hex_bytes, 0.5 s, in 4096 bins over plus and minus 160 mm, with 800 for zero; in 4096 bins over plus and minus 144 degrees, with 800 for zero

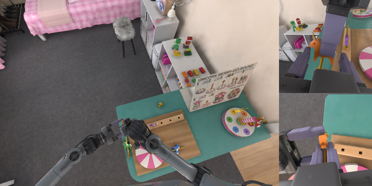R -80 691 66, -33 93 18, 83 19 52, 12. L -94 711 66, 83 20 52, 45 31 -84, 66. Base. Head -6 69. Camera 861, 0 93 36, 100 0 0

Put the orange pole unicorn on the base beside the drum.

7A8A4E6CE7E07FD7F2FF88047FF6698008008004D6800800800800800
